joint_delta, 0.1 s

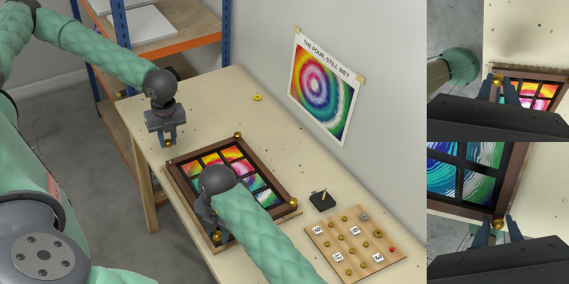R joints 57 36 -88 128 -123 92 65, 491 -30 48, 1 0 -100, 43 -90 1, 35. L joints 59 68 -81 134 67 -83 146, 515 292 109, 1 0 -100, 98 -18 1, 24. Torso joints 781. Base. Camera 144 -589 1029, 37 61 -70, 85 -52 -1

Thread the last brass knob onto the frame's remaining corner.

R544500455500522464223500 L499489510513504483588476 B500500500
